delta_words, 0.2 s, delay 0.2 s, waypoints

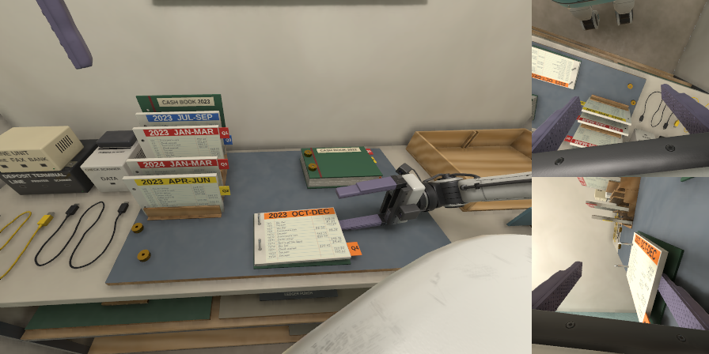R 176 398 303, -98 15 -9, 15 99 1, 120. L -202 36 145, 0 100 0, -87 0 -50, 128. Base. Head -30 43. Camera 493, 0 69 73, 100 0 0

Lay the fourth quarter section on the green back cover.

R right 18 away 2 tipaway 0 close 1 L right 0 B500500500 E501500
